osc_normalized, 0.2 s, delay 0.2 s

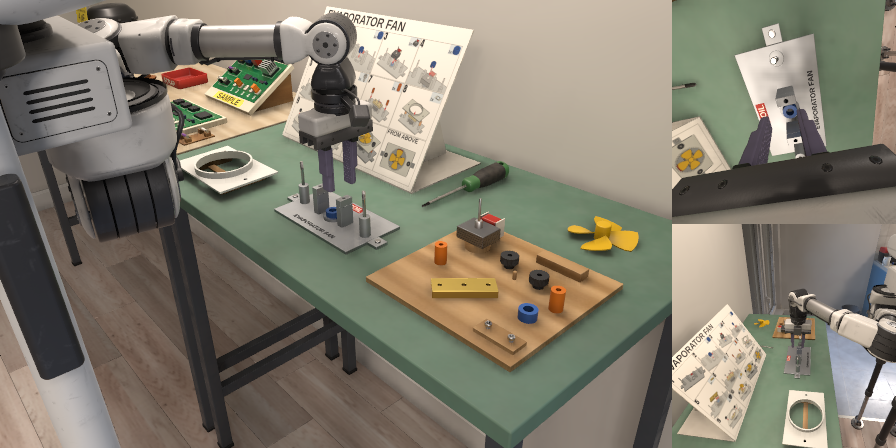R 594 99 70, 0 0 -100, -100 -6 0, 33. Base. Camera 96 -648 483, 48 73 -48, 82 -57 -6

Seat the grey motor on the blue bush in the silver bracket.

[0.133, -0.264, 0.044, 0.001, -0.005, -0.002, -0.36, 0.000, 0.000, 0.000]
